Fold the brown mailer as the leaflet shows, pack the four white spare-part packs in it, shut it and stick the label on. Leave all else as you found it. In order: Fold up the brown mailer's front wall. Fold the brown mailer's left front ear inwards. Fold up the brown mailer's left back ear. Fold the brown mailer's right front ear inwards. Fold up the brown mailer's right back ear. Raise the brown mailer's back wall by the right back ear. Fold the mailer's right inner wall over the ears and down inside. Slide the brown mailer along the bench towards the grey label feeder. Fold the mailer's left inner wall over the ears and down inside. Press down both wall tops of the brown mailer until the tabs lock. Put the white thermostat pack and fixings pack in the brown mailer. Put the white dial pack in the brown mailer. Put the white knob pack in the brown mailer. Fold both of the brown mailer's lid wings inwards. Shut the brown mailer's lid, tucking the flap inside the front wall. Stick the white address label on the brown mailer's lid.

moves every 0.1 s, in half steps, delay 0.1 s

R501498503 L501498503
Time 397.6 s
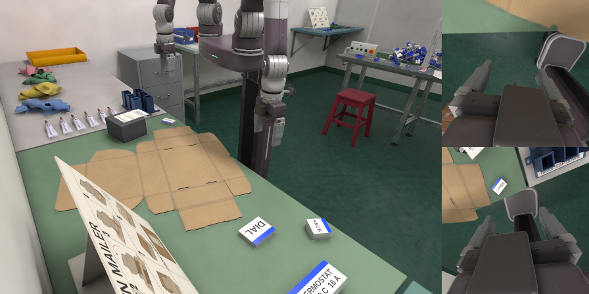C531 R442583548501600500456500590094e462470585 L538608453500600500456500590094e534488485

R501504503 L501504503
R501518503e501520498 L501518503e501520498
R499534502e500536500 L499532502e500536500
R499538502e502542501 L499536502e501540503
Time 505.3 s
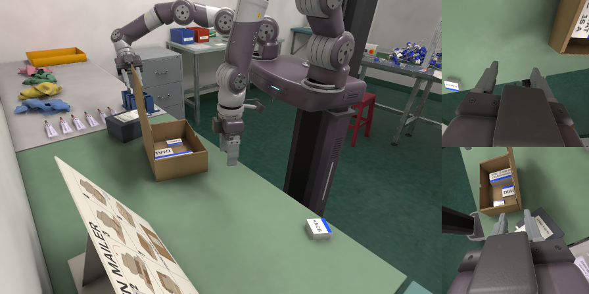C531 R417585505531564430407503462036e463522547 L510606417499600501477499597068e533484429

L595498433498506499500e554496448
L595500433498506499500e558498448
L593500432498506499500e559500451
L593498432498508499500e562502453
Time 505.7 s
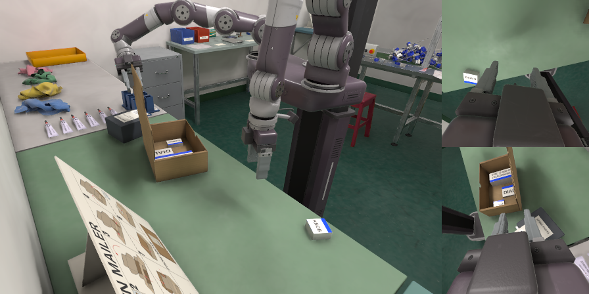C531 R417585505531564430407503462036e463522547 L529606403499600501481499598068e546483418

L592498433498508499500e562502457
L592500433499506497500e562506457
L593502432499506497500
L592510433498506499500
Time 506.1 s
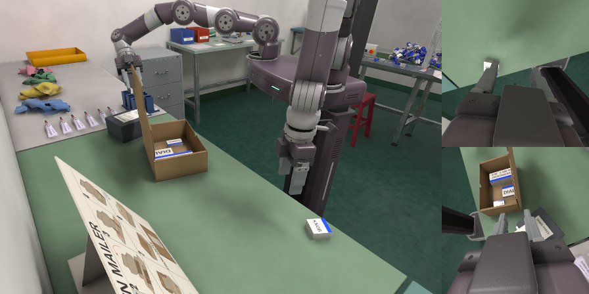C531 R417585505531564430407503462036e463522547 L548606388499600501487499599068e560484409

L583522442498506499500
L553546464
L522564485
L506546497
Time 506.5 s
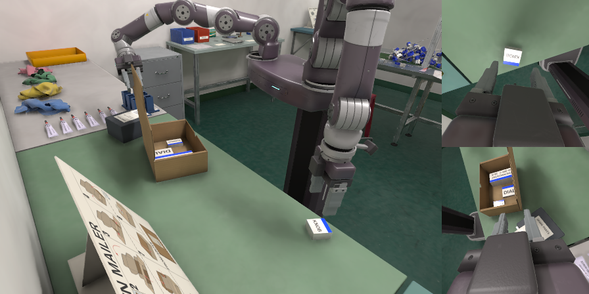C531 R417585505531565430407503462036e463522547 L562614378499600501490499599068e567493400

hold
hold
hold
hold
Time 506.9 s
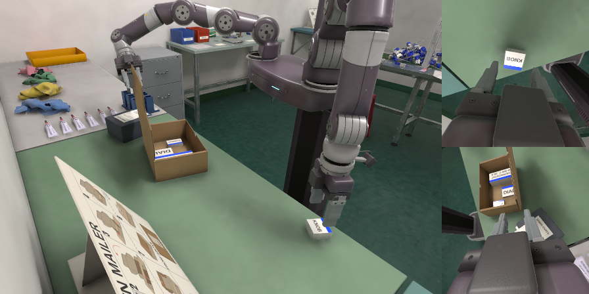C531 R417585505531565430407503462036e463522547 L562618378500600501490499599068e567494399

hold
hold
L501500503
hold
hold
